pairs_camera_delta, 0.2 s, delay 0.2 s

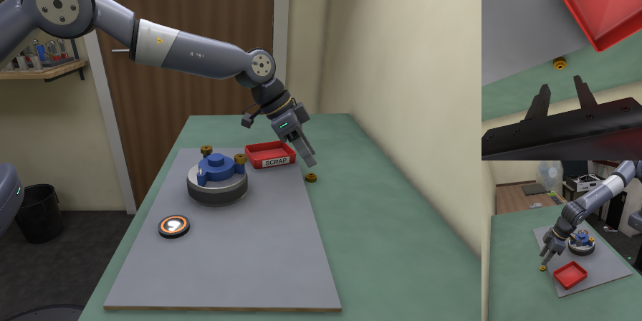R 153 -11 668, 56 78 28, 15 -43 89, 42. Camera 365, -3 -89 -46

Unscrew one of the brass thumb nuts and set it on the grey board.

position x=+0 y=+12 z=+7 rotation rx=+2.2 ry=+3.7 rz=+1.5
